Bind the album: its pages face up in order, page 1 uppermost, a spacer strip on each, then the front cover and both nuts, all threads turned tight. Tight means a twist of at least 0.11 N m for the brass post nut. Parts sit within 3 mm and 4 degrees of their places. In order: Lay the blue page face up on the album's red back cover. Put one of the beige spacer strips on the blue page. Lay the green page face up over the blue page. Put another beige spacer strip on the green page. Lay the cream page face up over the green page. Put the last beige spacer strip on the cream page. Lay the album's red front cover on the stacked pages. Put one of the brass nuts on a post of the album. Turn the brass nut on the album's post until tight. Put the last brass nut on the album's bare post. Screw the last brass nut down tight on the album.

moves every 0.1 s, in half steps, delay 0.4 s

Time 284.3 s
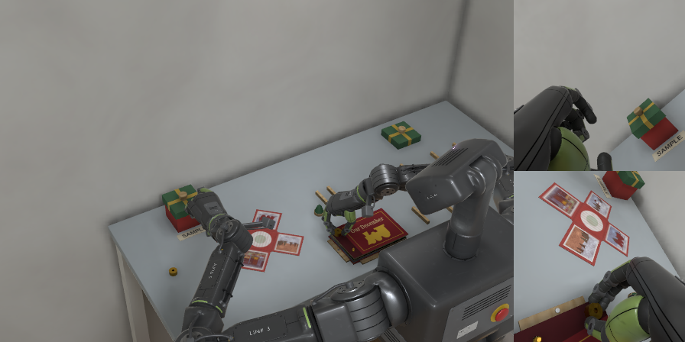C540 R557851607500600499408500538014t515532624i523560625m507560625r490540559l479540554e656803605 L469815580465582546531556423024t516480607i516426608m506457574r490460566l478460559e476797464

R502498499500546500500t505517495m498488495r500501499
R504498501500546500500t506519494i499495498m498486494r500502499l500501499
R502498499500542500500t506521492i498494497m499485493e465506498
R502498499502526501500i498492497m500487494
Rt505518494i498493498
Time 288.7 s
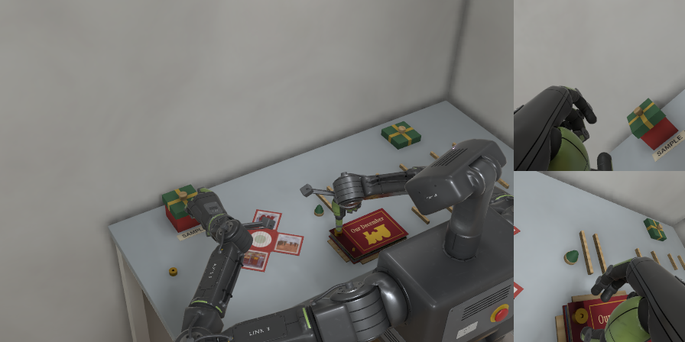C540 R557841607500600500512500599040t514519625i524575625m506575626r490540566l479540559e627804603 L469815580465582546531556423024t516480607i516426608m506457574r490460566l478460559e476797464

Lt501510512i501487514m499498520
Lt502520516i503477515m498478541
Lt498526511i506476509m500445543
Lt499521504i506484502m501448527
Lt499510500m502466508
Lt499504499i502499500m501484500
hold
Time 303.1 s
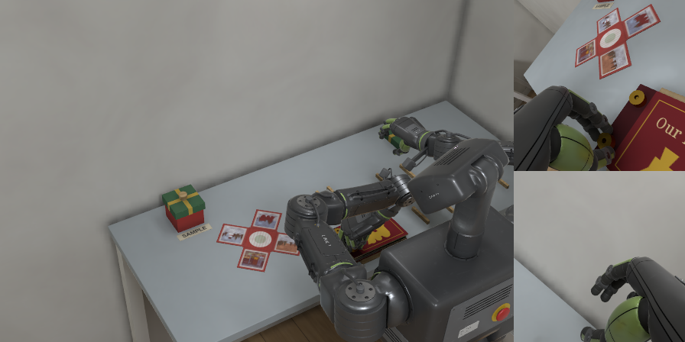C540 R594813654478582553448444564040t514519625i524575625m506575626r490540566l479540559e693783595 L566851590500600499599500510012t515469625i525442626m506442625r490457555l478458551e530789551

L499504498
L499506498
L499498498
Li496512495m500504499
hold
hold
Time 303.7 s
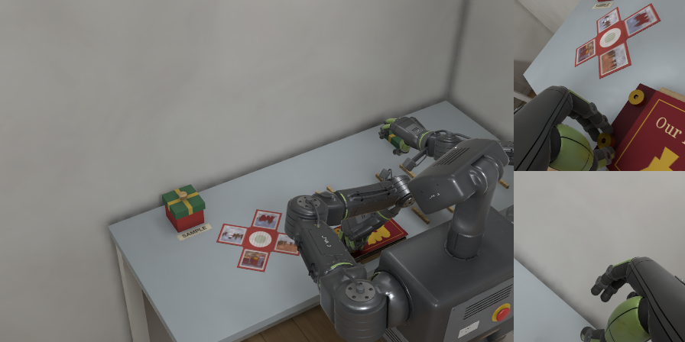C540 R594813654478582553448444564040t514519625i524575625m506575626r490540566l479540559e693783595 L566852590500600499599500510012t515469625i525442626m506442625r490457555l478458551e530789551

hold
hold
hold
hold
L501498496
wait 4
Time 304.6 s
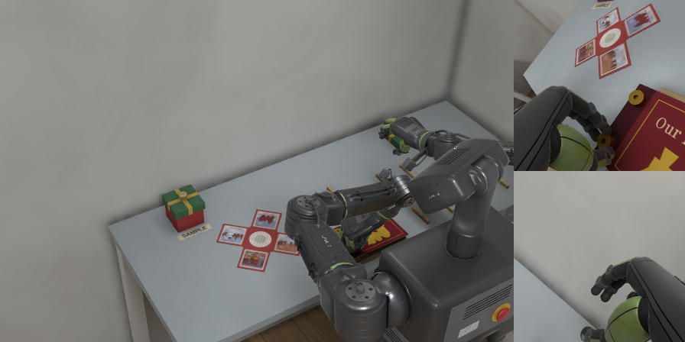C540 R594813654478582553448444564040t514519625i524575625m506575626r490540566l479540559e693783595 L565851590500600499599500510012t515469625i523442626m506442625r490457555l478458551e530789551

hold
hold
L501498496
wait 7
L500498494
hold
hold
L499498496
hold
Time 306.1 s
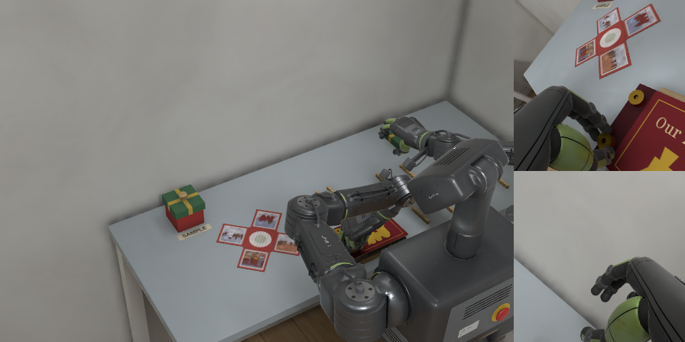C540 R594813654478582553448444564040t514519625i524575625m506575626r490540566l479540559e693783595 L566851590500600499599500510012t515469625i523442626m506442625r490457555l478458551e530789551

hold
hold
hold
L497498495t501484495
L497498497
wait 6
L498498499
hold
hold
Lt501488497i499510497m501502499
Lm501501499
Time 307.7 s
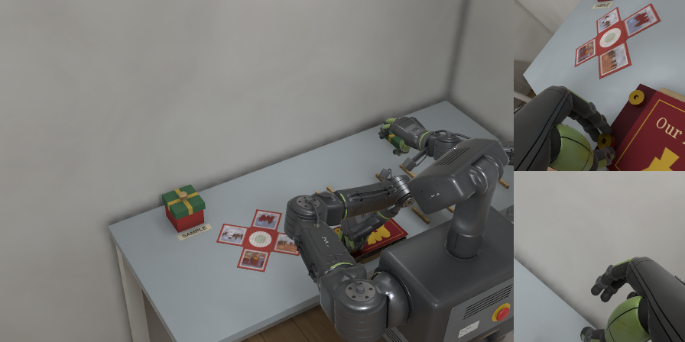C540 R594813654478582553448444564040t514519625i524575625m506575626r490540566l479540559e693783595 L565851590500600499599500510012t515470625i523442626m506442625r490457555l478458551e530789551

hold
Lm500502499
L501498498
hold
hold
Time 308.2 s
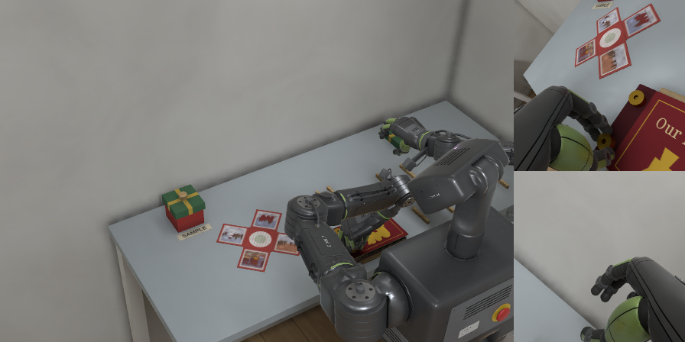C540 R594813654478582553448444564040t514519625i524575625m506575626r490540566l479540559e693783595 L565851590500600499599500510013t514470625i524443626m506442625r490457555l478458551e530789551

L501494498
L501490498
Lt503488497
Lt504487496m500503499
Lt504486496i497510496
Lt504485496i497511496m500504499
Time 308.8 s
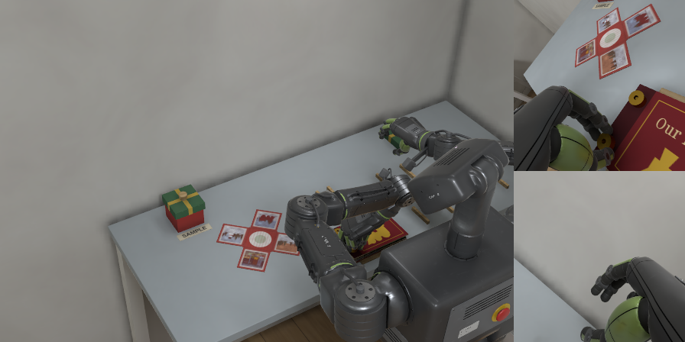C540 R594813654478582553448444564040t514519625i524575625m506575626r490540566l479540559e693783595 L566851590500600499599500510013t514470625i525443626m506441625r490457555l478458551e530789551

Lt504484495i497512495m500505498
L499500496
L499502496
L499504498
L499504498
L499504498
L499498498
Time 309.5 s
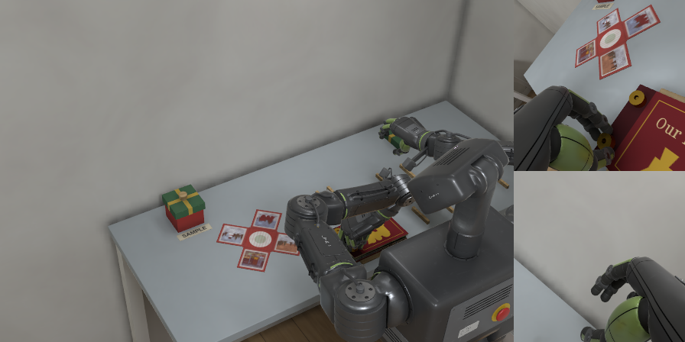C540 R594813654478582553448444564040t514519625i524575625m506575626r490540566l479540559e693783595 L566851590500600499600500510012t515469625i525443626m507441625r490457555l478458551e530789551

hold
hold
hold
hold
hold
hold
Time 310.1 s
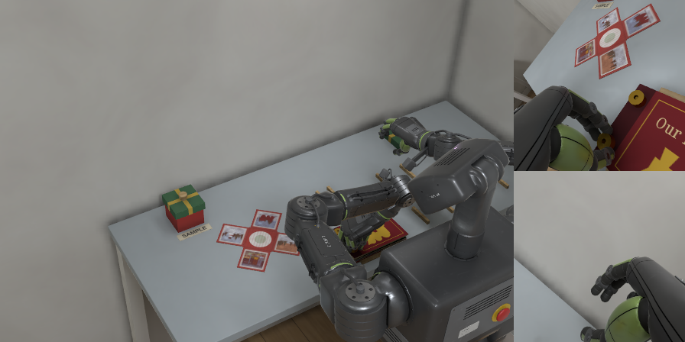C540 R594813654478582553448444564040t514519625i524575625m506575626r490540566l479540559e693783595 L565851590500600499600500510012t514470625i525443626m507442625r490457555l478458551e530789551

L501498498
L502498499
hold
hold
hold
Lt505483495
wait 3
L501498496
L500498494
hold
hold
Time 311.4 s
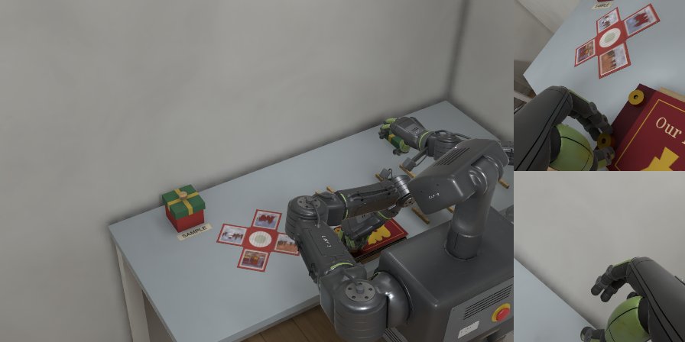C540 R594813654478582553448444564040t514519625i524575625m506575626r490540566l479540559e693783595 L566851590500600499599500510012t515469625i525443626m507442625r490457555l478458551e531789551

hold
hold
hold
L497498495
L495500494
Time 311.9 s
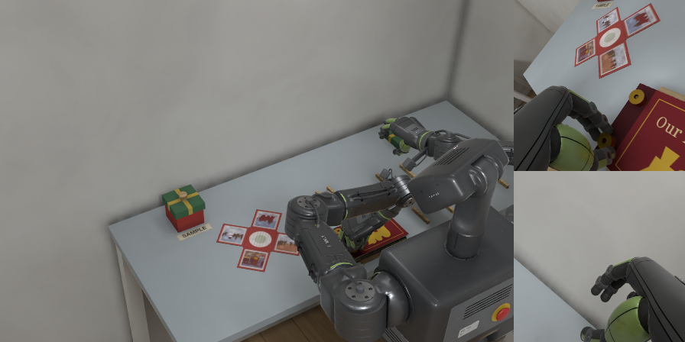C540 R594813654478582553448444564040t514519625i524575625m506575626r490540566l479540559e693783595 L566851590500600499600500510012t516469625i525442626m507442625r490457555l478458551e530789551

L495498494
L495498494
hold
L495498496
hold
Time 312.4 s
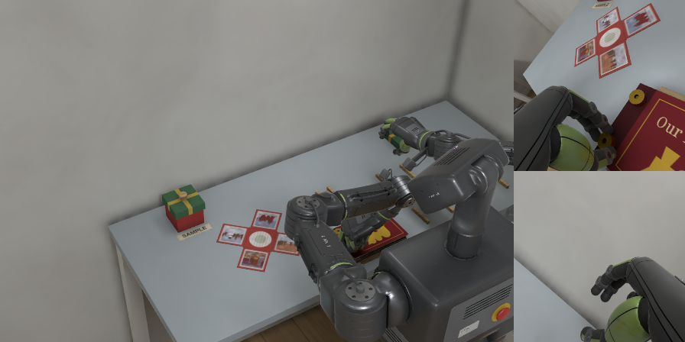C540 R594813654478582553448444564040t514519625i524575625m506575626r490540566l479540559e693783595 L566851590500600499600500510012t517470625i525442626m507442625r490457555l478458551e530789551

Lt502483495
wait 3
L494500498
hold
L494498500
hold
hold
L496498499
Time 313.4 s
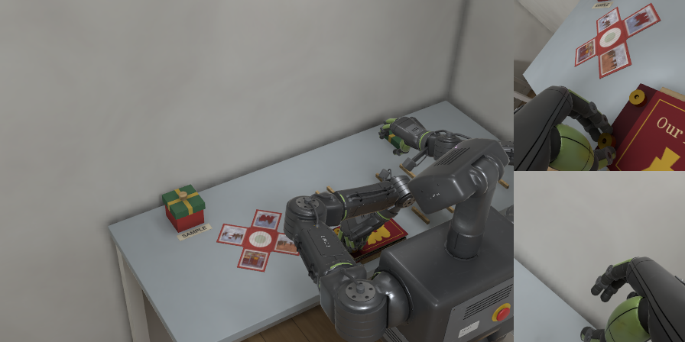C540 R594813654478582553448444564040t514519625i524575625m506575626r490540566l479540559e693783595 L565851590500600499600500510012t516470625i525443626m507443625r490457555l478458551e530789551

Lt501483495m500503499
hold
hold
hold
L496498501499500502500
L497498503
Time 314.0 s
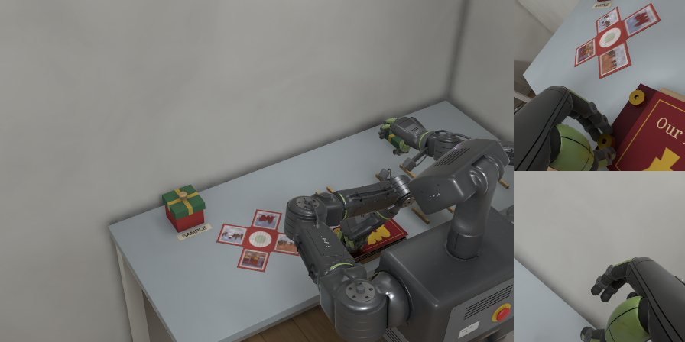C540 R594813654478582553448444564040t514519625i524575625m506575626r490540566l479540559e693783595 L565851590500600499600500510012t515470625i525443626m506442625r490457555l478458551e530789551

L498498501
Lt503485496i497510497m500503499
Lt503484495i497511496
Lt503485496i497510496
Lt503484495i497511496
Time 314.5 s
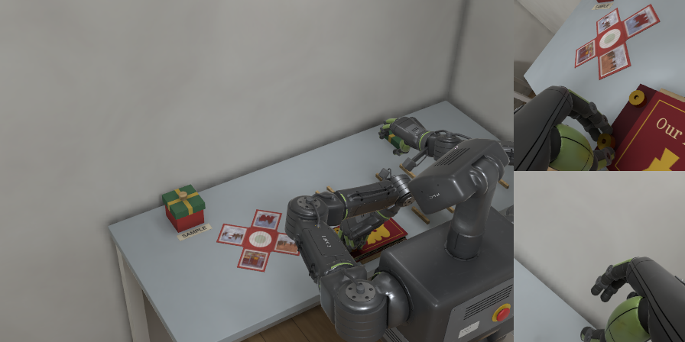C540 R594813654478582553448444564040t514519625i524575625m506575626r490540566l479540559e693783595 L565851591500600498600501510012t514470625i525443626m506442625r490457555l478458551e530789551

hold
Lt504484495i498511496
hold
Lt504483495m500504498
L501494496
L502490494
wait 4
L499500496
L499504496
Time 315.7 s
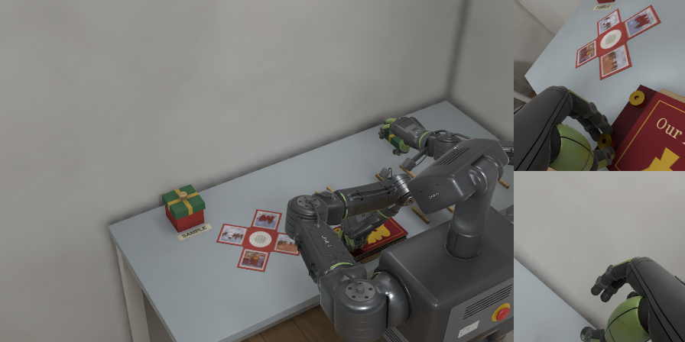C540 R594813654478582553448444564040t514519625i524575625m506575626r490540566l479540559e693783595 L565851590499600499600501510012t515470625i525443626m507442625r490457555l478458551e530789551

L499504498
L501504498
L501506498
L499498498
hold
hold
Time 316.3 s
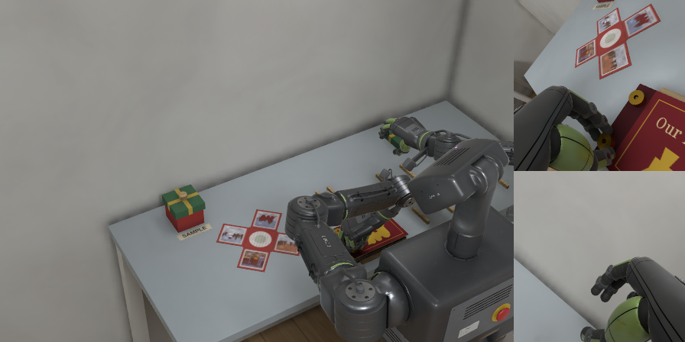C540 R594813654478582553448444564040t514519625i524575625m506575626r490540566l479540559e693783595 L565851590499600499600501510012t515470625i524443626m507442625r490457555l478458551e531790551

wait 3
L501498498
L502498499
hold
L503498497
hold
hold
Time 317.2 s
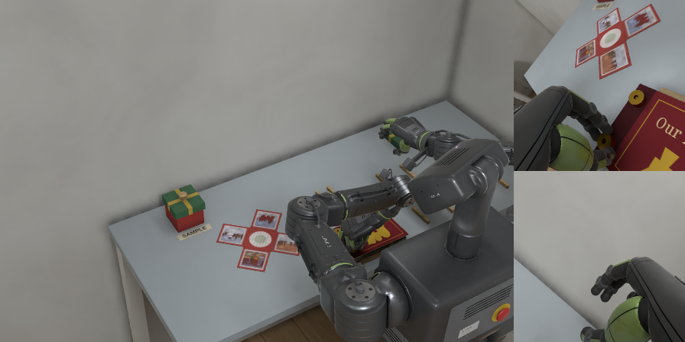C540 R594813654478582553448444564040t514519625i524575625m506575626r490540566l479540559e693783595 L566851590499600499599501510012t515470625i525443626m507442625r490457555l478458551e531790551

hold
L501500498
hold
hold
hold
L501498496
L502498494
L500498494
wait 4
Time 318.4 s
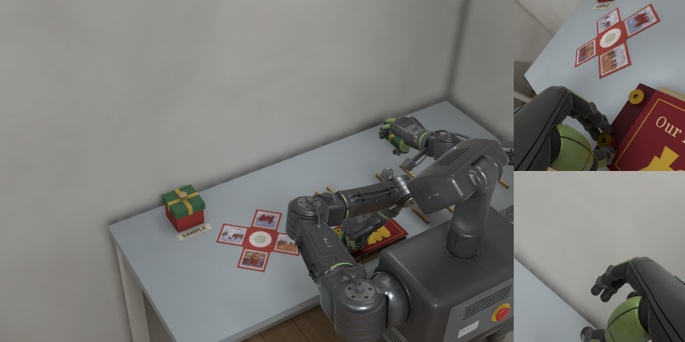C540 R594813654478582553448444564040t514519625i524575625m506575626r490540566l479540559e693783595 L566851590499600499600501510012t515469624i525442626m507441625r490457555l478458551e531790551

hold
L496498493
hold
L496498493
L493498494
hold
Li497513495
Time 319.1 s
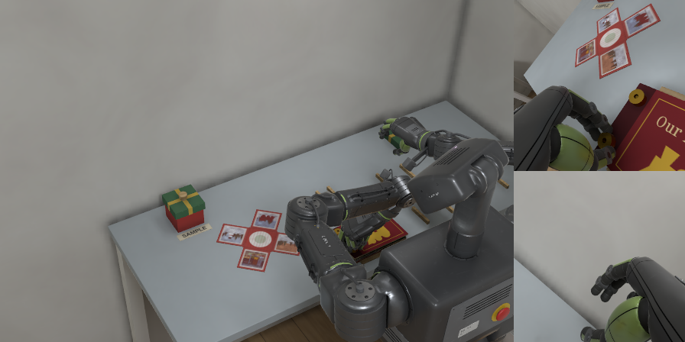C540 R594813654478582553448444564040t514519625i524575625m506575626r490540566l479540559e693783595 L566851590500600499600501510012t516469625i525442626m507442625r490457555l478458551e530790551

hold
hold
hold
L493498496
hold
L492498498
L492498498499498502500
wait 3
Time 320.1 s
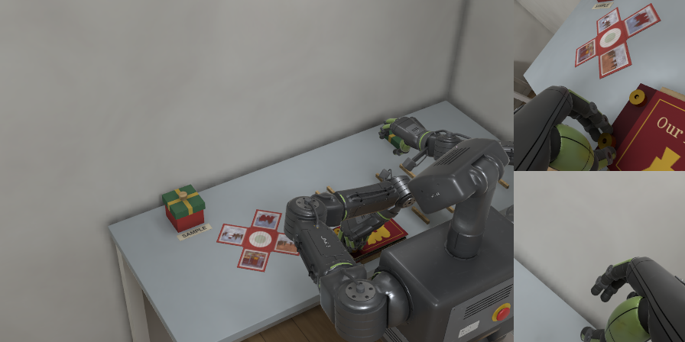C540 R594813654478582553448444564040t514519625i524575625m506575626r490540566l479540559e693783595 L565851590500600499600500510012t517470625i525443626m507443625r490457555l478458551e530790551

L494498498
L494498500t501483495m500502499
L495498503
hold
L496498501500500500500
hold
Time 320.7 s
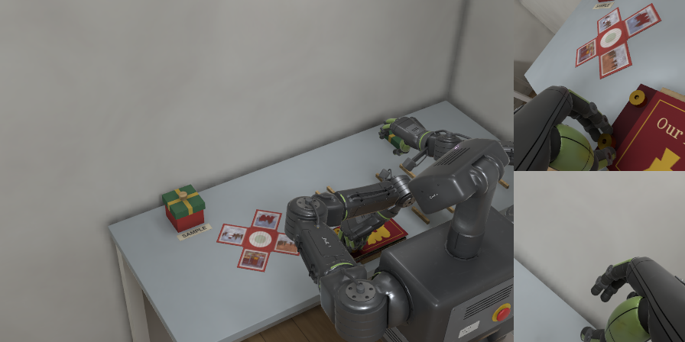C540 R594813654478582553448444564040t514519625i524575625m506575626r490540566l479540559e693783595 L565851590500600499599501510012t516470625i525443626m507443625r490457555l478458551e530790551

hold
hold
L499498498500530500500e487500496
L499498498500560500500e468506489
L499498498500572500500t504483495m499504499e459510484
L499498498500572500500e456510481
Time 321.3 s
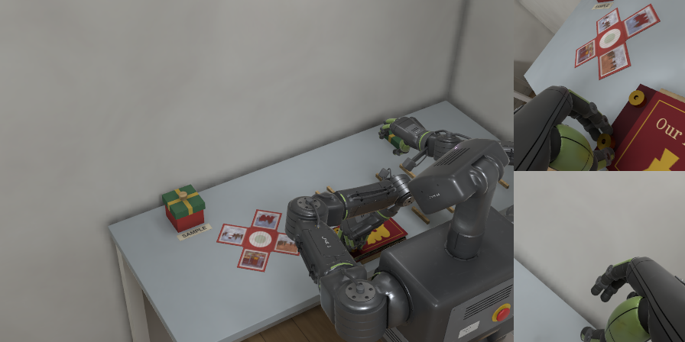C540 R594813654478582553448444564040t514519625i524575625m506575626r490540566l479540559e693783595 L565851591500600498599500510012t514470625i525444626m507442625r490457555l478458551e530790551

L501498498500572500500
L500498500501572498500
L500498500501572498500
L501498498501572498500
L501498498500572500500
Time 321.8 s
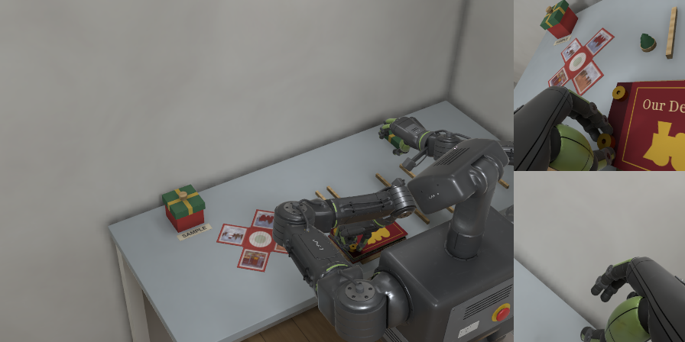C540 R594813654478582553448444564040t514519625i524575625m506575626r490540566l479540559e693783595 L565851591499600498590500456012t515470625i525443626m506442625r490457555l478458551e519791547

L501498498500572500500
L501496498501572498500
L501496498501572498500
L501496498501572498500
L501496498501572498500e469474472
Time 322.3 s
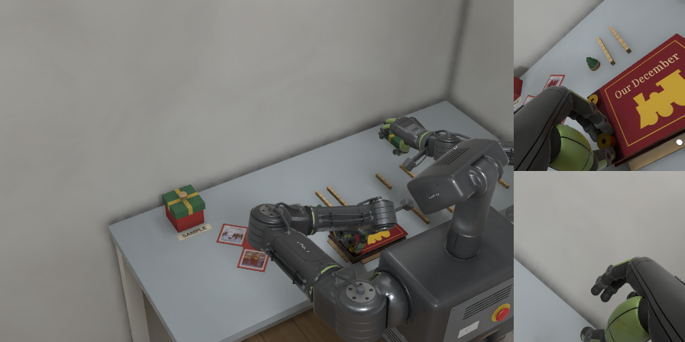C540 R594813654478582553448444564040t514519625i524575625m506575626r490540566l479540559e693783595 L565852591499600498542499409012t515470625i525443626m506442625r490457555l478458551e505785539

L501498498499572498500
L501496498501568498500
L501496498501542498500
hold
hold
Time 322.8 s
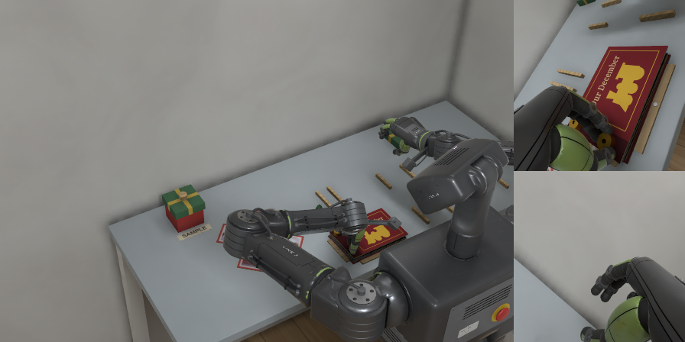C540 R594813654478582553448444564040t514519625i524575625m506575626r490540566l479540559e693783595 L566852591499600498482498402012t515470625i525443626m506442625r490457555l478458551e496782532

L501496498
Lt502487497i497509497m500502499
Lt501496499i499503499m500501500
Lt500501500i500499500m500499500
Lt500503500i500497500m500497500
Lt500504500i500495500m500495500
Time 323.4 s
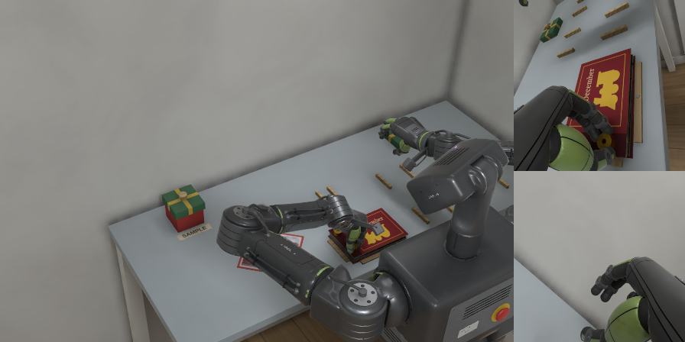C540 R594813654478582553448444564040t514519625i524575625m506575626r490540566l479540559e693783595 L566852591500600498452498413013t515470625i525443626m506442625r490457555l478458551e494777530

Lt500508499i500487499m500488499r500502504l501501504
Lt500504499i499490499m500491500r500501503l500501503
Lt500501500i499495500r500502506l501502505
Lt500498500m501499500r500501504l500501503
hold
Lr500500502l500500502
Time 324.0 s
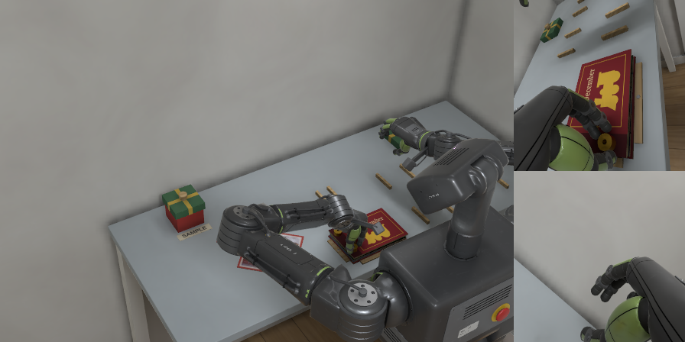C540 R594813654478582553448444564040t514519625i524575625m506575626r490540566l479540559e693783595 L566851591500600498452498413029t515477624i525433625m506433625r490459558l478459553e494777530

L499494498r500500502
L499490498r500500502l501500502
L501484498r500500502
L501480498r500500502l501500501
Ll500500501
